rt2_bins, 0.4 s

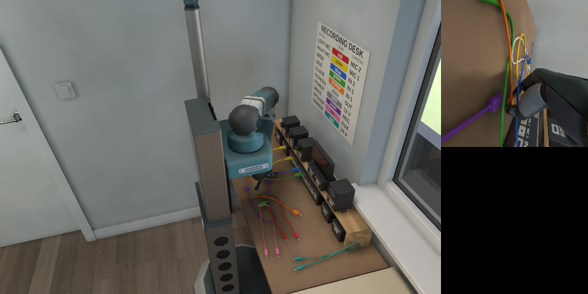R 265 275 12, 73 15 -67, -20 98 0, 8, tips 15 31 123, 15 64 125, 6 44 70. Base. Camera -180 -996 1219, 11 79 -60, 97 -21 -9

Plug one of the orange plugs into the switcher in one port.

0 128 128 128 128 128 128 255 129 131 128 129 125 127 128 128 125 128 128 128
